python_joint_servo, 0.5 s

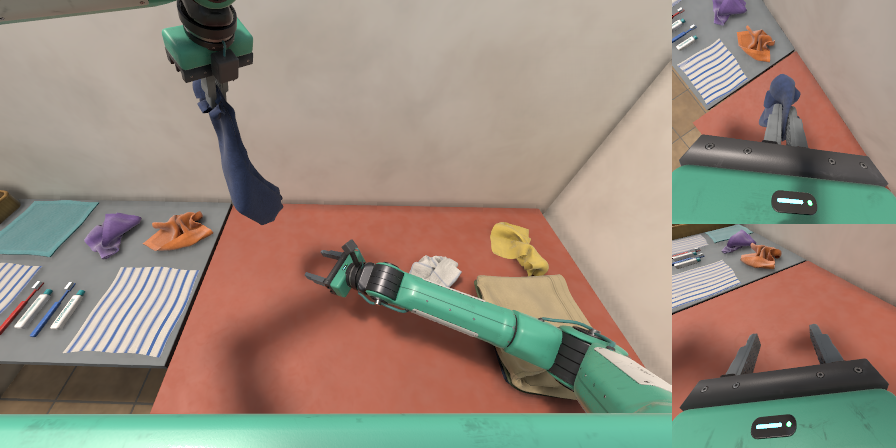R joints 33 31 -69 107 -158 28 -165, 538 48 951, 50 75 -42, 85 -51 10, 68. L joints 125 35 -105 100 91 -98 103, 619 211 1364, 35 32 -88, 69 -72 1, 7. Torso joints 781. Base. Head 0 48. Camera 134 0 1570, 67 0 -75, 0 -100 0
right.servo_j([0.576, 0.546, -1.198, 1.873, -2.761, 0.482, -2.873])
right.gripper.move(0.068)
left.servo_j([2.176, 0.607, -1.825, 1.748, 1.585, -1.713, 1.806])
left.gripper.move(0.007)
torso.move(0.781)
base.move(0.000, 0.000, 0.000)
head.move(-0.001, 0.839)

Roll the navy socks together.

left.servo_j([2.128, 0.653, -1.794, 1.823, 1.524, -1.598, 1.620])
left.gripper.move(0.005)
base.move(0.000, 0.000, 0.001)
head.move(-0.003, 0.839)
